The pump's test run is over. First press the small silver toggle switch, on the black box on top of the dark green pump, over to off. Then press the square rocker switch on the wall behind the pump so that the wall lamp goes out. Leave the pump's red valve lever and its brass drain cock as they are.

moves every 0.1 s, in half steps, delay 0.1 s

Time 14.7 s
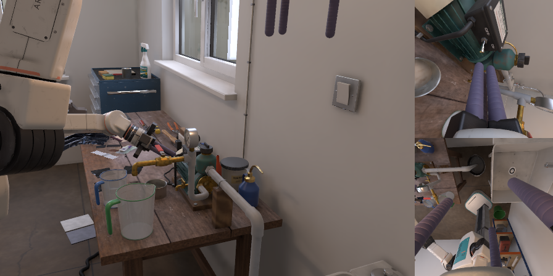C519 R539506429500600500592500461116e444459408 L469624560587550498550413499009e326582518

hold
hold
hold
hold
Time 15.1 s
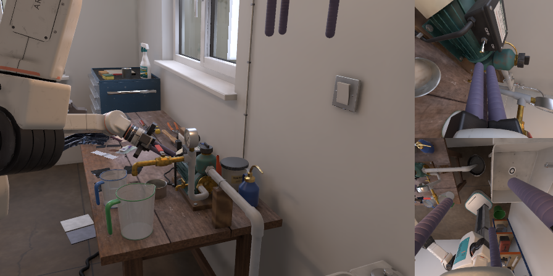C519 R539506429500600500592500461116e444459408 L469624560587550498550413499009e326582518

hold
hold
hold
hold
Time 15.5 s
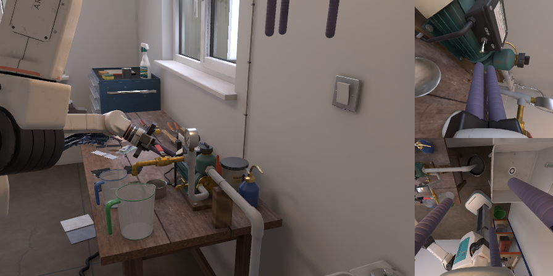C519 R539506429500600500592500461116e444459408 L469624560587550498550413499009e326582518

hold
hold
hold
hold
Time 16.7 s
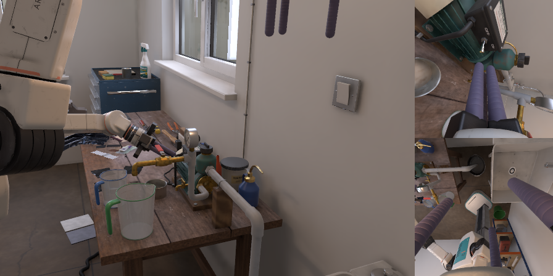C519 R539506429500600500592500461116e444459408 L469624560587550498550413499009e326582518

hold
hold
hold
hold
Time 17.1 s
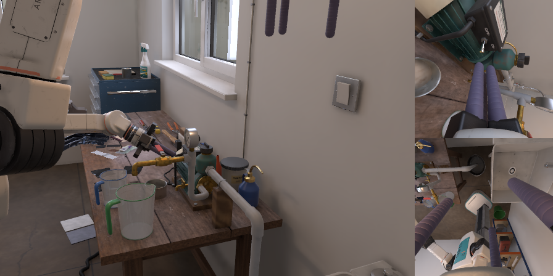C519 R539506429500600500592500461116e444459408 L469624560587550498550413499009e326582518

hold
L498498499
L509504499
L520510497
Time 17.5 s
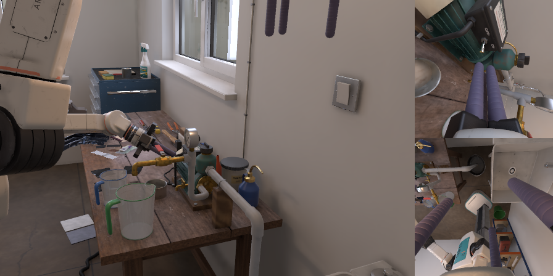C519 R539506429500600500592500461116e444459408 L469624560587550498550413499009e326582518

L529514496
L528514499
L525512503
L516510508
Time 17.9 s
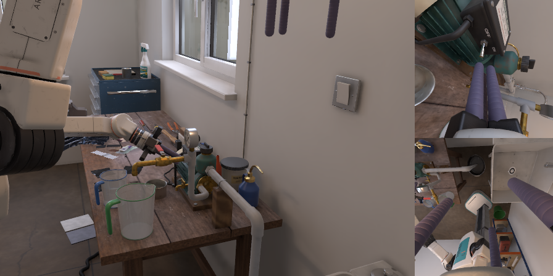C519 R539506429500600500592500461116e444459408 L476627560587550497550413499009e334583515

L505504510
L493500512
L492500516
L493500514
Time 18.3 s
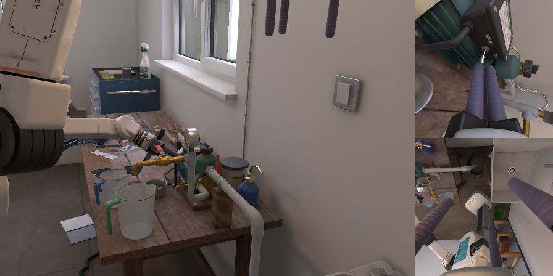C519 R539506429500600500592500461116e444459408 L478629562587550498550413499009e338583514

L495498507
hold
hold
hold
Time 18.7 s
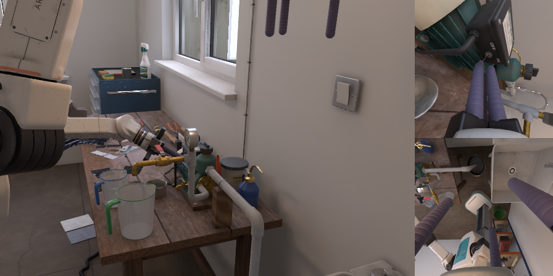C519 R540506429500600500592500461116e444459408 L477629564587550498550413499009e339583514

hold
hold
L496498499
L494498498
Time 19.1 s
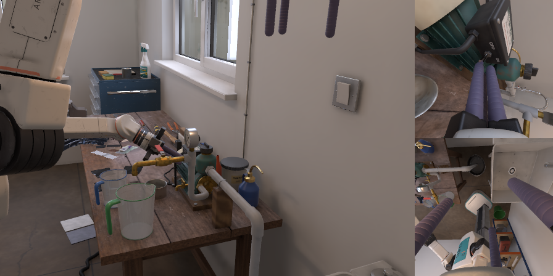C519 R539506429500600500592500461116e444459408 L477629564587550498550413499009e339583514

hold
L496498499
hold
hold
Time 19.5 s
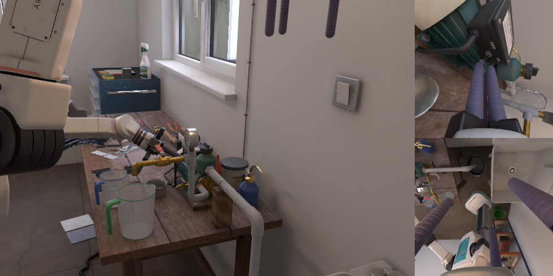C519 R539506429500600500592500461116e444459408 L477629564587550498550413499009e338583514

hold
hold
hold
R503502510500496494461 L484486498
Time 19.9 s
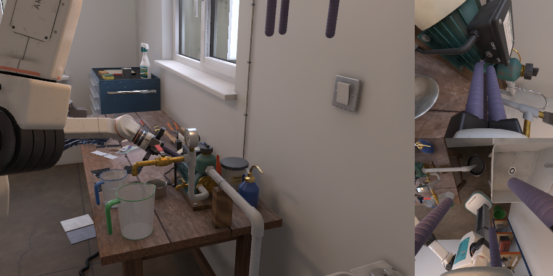C519 R539506429500600500592500461116e444459408 L477629564587550498550413499009e338583514

R511508523498494487460 L467474498
R517514542496490482460 L447462500
R524518556496484475460 L434452500500502500530
R533522563498482471460 L427446501
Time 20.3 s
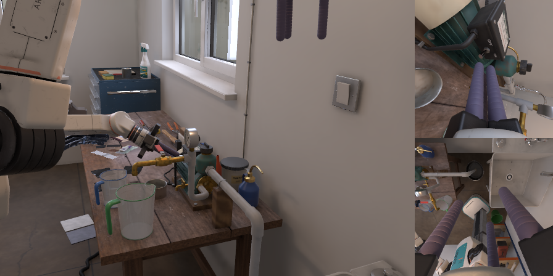C519 R543509436511599498594489468068e441460413 L469623565587550499550413499009e325581518

R534524564496482469460 L426444499500502500540
R536524564497482467465e486502516 L427444497500500500540
R536522566497482467500e492500504 L433446497498500499540
R534522565499482468500e494502511 L448458498498502499540
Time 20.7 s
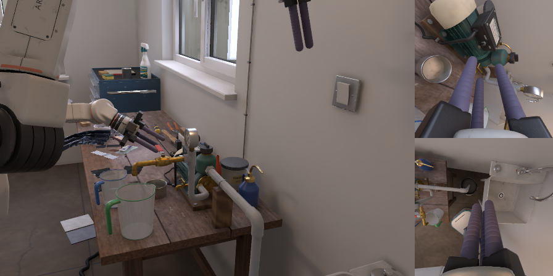C519 R551514449530595498593470480008e439461417 L455613565587550499550413498048e311577521

R535522568499482468500e498504512 L462472499500502500540
R535522568497482467500e506504506 L481484500500502500530
R537524567496482469500e513504505 L494494498
R539526567496482469500e525506507
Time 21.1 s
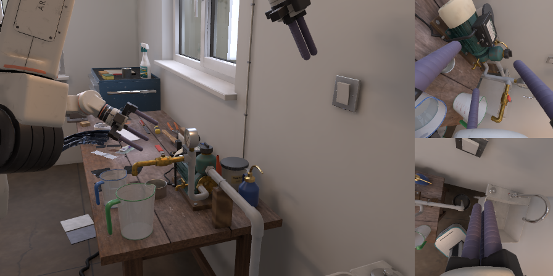C519 R559519464552586501586449493008e438461418 L446606565587550498550413498115e303574521

R544530565498482470500e535510509
R550538554499484474500e546518513
R552544544499488480500e548524526
R545538527500492487500
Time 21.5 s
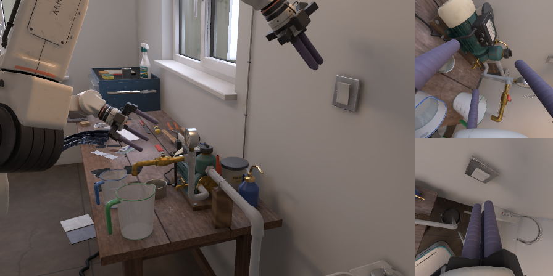C519 R569527478568573506573432505008e445463419 L446607565587550498550413498116e303574521

R533528510 L498498499
R515512499
R501500496
hold
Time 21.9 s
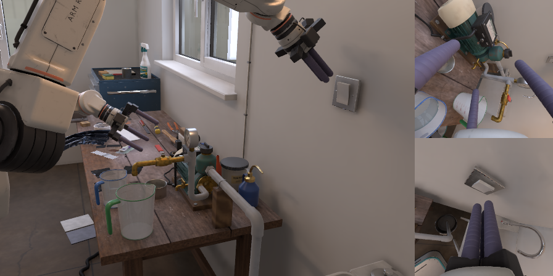C519 R577534482571570508569428508008e451466423 L446607565587550498550413498116e303574521

hold
hold
hold
L501498498
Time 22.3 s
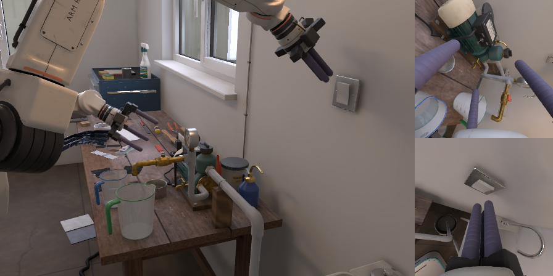C519 R577534482571570508569428508008e451466423 L446606565587550498550413498116e303574521

R495496496
hold
hold
hold
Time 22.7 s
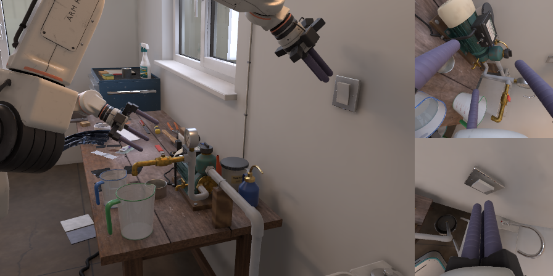C519 R577534482571570508569428508008e451466423 L447607565587550498550413498116e303574521

hold
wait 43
R509506499
R521518501
R527526501
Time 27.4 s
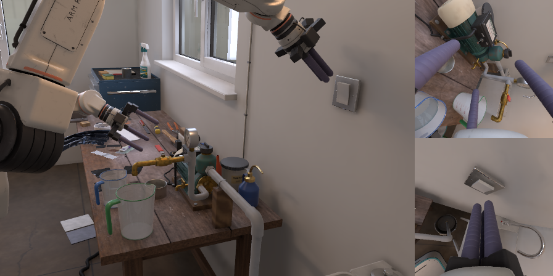C519 R578534482571570508569428508008e452467423 L446606565587550498550413498116e303574521

R529526502
R528520504
R524510504e537520503
R516504504e533516497
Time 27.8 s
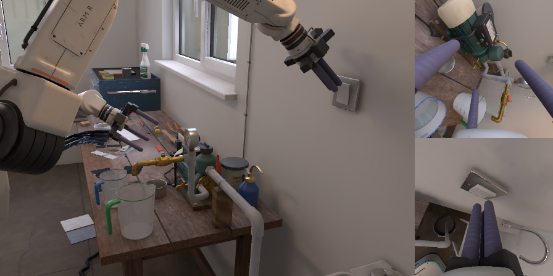C519 R585540483571570508569428508008e459470425 L447607565587550498550413498116e303574521

R512498502e525514501
R509496503e519514505
R509498503
hold
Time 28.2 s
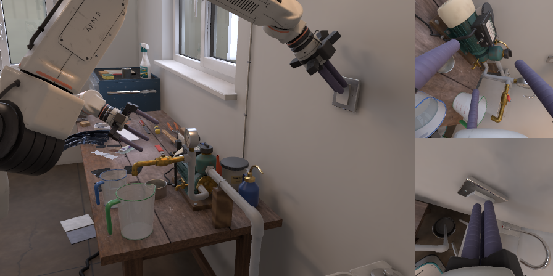C519 R588541484571570508569428508009e464473424 L446606565587550498550413498116e303574521

hold
hold
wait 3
R483496494
R464492487
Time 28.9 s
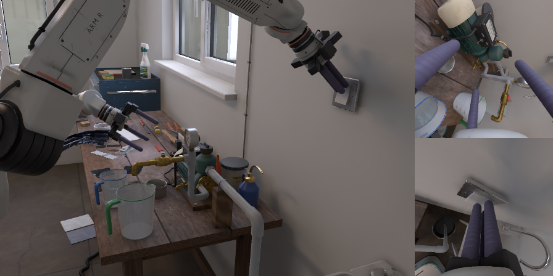C519 R589541484571570508569428508009e465473424 L446607565587550498550413498116e303574521

R446468485
R437442486500500500530
R438424490
R444420497499500502540
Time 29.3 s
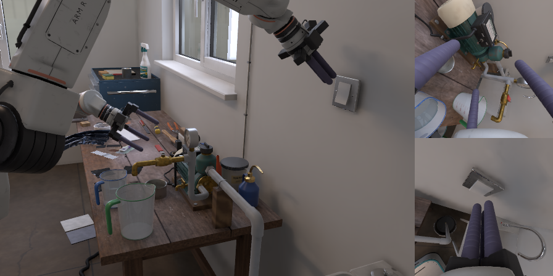C519 R576531482572569509568428508016e452465418 L446606565587550498550413498116e303574521

R449420499499500502540
R454424498499502502540
R460436498500502500540
R471454498500500500540e480496503
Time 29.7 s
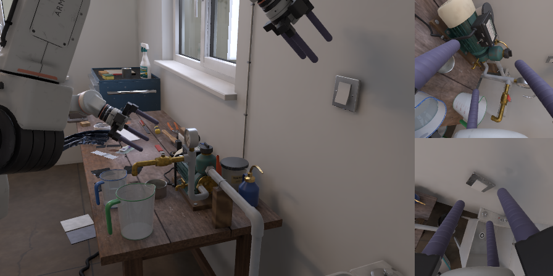C519 R567516482572569508569428507086e446461414 L447607565587550498550413498116e303574521

R484476496500500500521e491500507
hold
hold
hold
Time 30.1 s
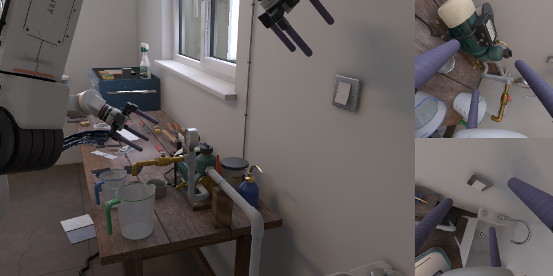C519 R564512482572569508569428507116e442460413 L446607565587550498550413498116e303574521

L499498497
hold
hold
hold
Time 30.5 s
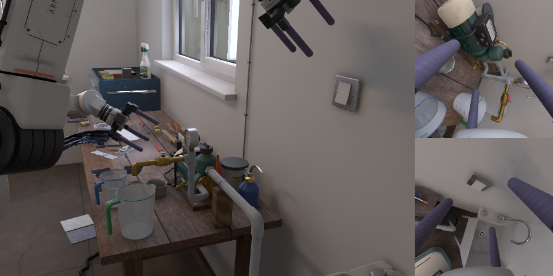C519 R564512482572569508569428507116e442460413 L446607565587550498550413498116e303574521

hold
hold
hold
hold
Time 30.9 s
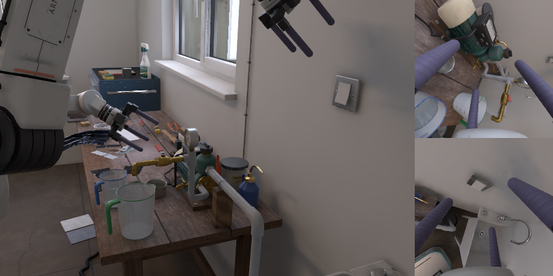C519 R564512482572569508569428507116e442460413 L446607565587550498550413498116e303574521

hold
hold
hold
hold
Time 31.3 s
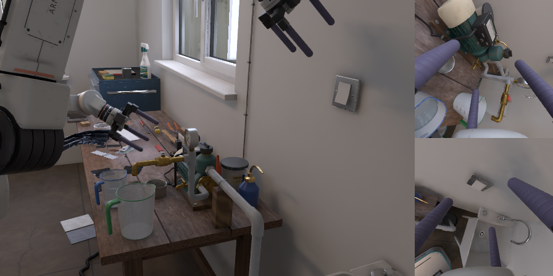C519 R564512482572569508569428507116e442460413 L446607565587550498550413498116e303574521

done
